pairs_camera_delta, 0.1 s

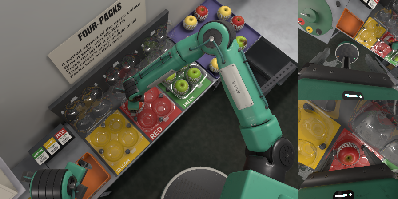R -73 19 1185, -6 30 95, 1 -95 30, 94. L -209 255 745, 1 33 95, 40 -87 30, 110. Base. Camera 1193, 0 -32 -95

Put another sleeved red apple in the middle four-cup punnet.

R: position x=+3 y=-10 z=-24 rotation rx=+0.1 ry=-0.1 rz=+0.0 | L: position x=+0 y=+0 z=+0 | base forward=+0 left=+0 turn_left=+0.0
